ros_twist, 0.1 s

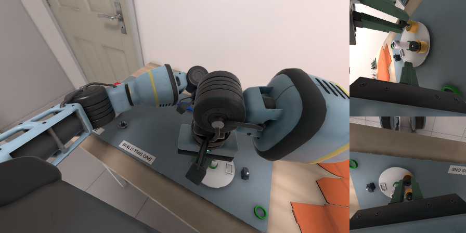R 390 30 65, 0 0 -100, -22 98 0, 18. L 483 -6 44, -58 -58 -56, 40 40 -83, 0. Base. Head 22 47. Camera 217 30 413, 63 26 -73, 38 -93 0

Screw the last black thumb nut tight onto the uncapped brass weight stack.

right_twist: {linear: {x: 0.002, y: -0.003, z: -0.016}, angular: {x: 0.00, y: 0.00, z: 0.00}}
right_gripper: {position: 0.009}
left_twist: {linear: {x: 0.000, y: 0.000, z: 0.000}, angular: {x: 0.00, y: 0.00, z: 0.00}}
left_gripper: {position: 0.000}
cmd_vel: {linear: {x: 0.000, y: 0.000}, angular: {z: 0.00}}
head: {pan: 0.00, tilt: 0.00}
